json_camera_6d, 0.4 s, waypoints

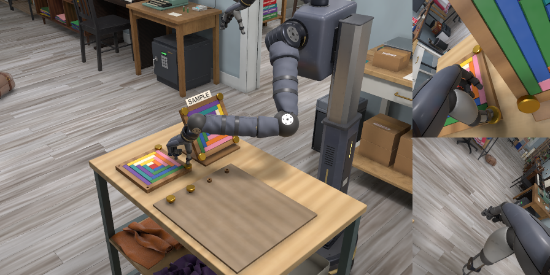R 120 -491 2022, 2 86 51, -76 -32 57, 96, tips 15 -12 123, 21 106 124, 4 106 125, -13 107 122, -28 104 102. L -95 84 1738, 4 87 49, 78 28 -56, 28, tips 15 -18 125, 15 -78 126, 6 -44 74, -10 -40 66, -22 -40 59. Base. Camera 992, -2 -86 -51
{"right": {"position": [0.120, -0.491, 2.022], "rotation": [-0.649, 0.395, -0.650, -0.761, -0.315, 0.568], "gripper": 0.096, "thumb": [0.015, -0.012, 0.123], "index": [0.021, 0.106, 0.124], "middle": [0.004, 0.106, 0.125], "ring": [-0.013, 0.107, 0.122], "little": [-0.028, 0.104, 0.102]}, "left": {"position": [-0.095, 0.084, 1.738], "rotation": [0.630, -0.402, 0.665, 0.776, 0.282, -0.565], "gripper": 0.028, "thumb": [0.015, -0.018, 0.125], "index": [0.015, -0.078, 0.126], "middle": [0.006, -0.044, 0.074], "ring": [-0.010, -0.040, 0.066], "little": [-0.022, -0.040, 0.059]}, "base": [0.000, 0.000, 0.000]}

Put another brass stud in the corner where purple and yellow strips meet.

{"right": {"position": [0.119, -0.491, 2.022], "rotation": [-0.649, 0.396, -0.650, -0.760, -0.315, 0.568], "gripper": 0.096, "thumb": [0.015, -0.012, 0.123], "index": [0.021, 0.106, 0.124], "middle": [0.004, 0.106, 0.125], "ring": [-0.013, 0.107, 0.122], "little": [-0.028, 0.104, 0.102]}, "left": {"position": [-0.106, 0.071, 1.699], "rotation": [0.642, -0.399, 0.654, 0.766, 0.313, -0.561], "gripper": 0.028, "thumb": [0.015, -0.017, 0.124], "index": [0.015, -0.078, 0.126], "middle": [0.006, -0.044, 0.074], "ring": [-0.010, -0.040, 0.066], "little": [-0.022, -0.040, 0.059]}, "base": [0.000, 0.000, 0.000]}
